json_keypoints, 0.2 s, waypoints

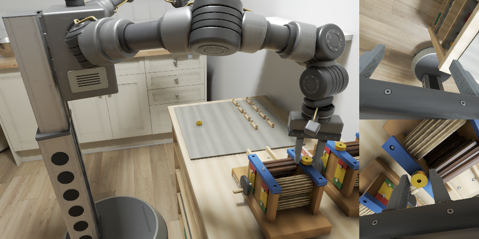R 537 -616 155, 0 0 -100, -81 58 0, 34. L 551 310 221, 0 0 -100, 0 -100 0, 110. Base. Camera 68 -1049 575, 27 85 -46, 95 -32 -5
{"right": {"points": [537.3, -616.4, 275.2, 559.0, -631.8, 155.2, 515.2, -600.4, 155.3]}, "left": {"points": [551.4, 310.1, 340.5, 551.3, 245.1, 220.5, 551.4, 375.1, 220.5]}, "base": [0.0, 0.0, 0.000]}

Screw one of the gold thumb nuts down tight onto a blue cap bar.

{"right": {"points": [537.7, -616.4, 275.0, 564.1, -618.1, 154.9, 510.4, -614.2, 155.1]}, "left": {"points": [551.7, 310.3, 340.1, 551.6, 245.3, 220.1, 551.6, 375.3, 220.0]}}
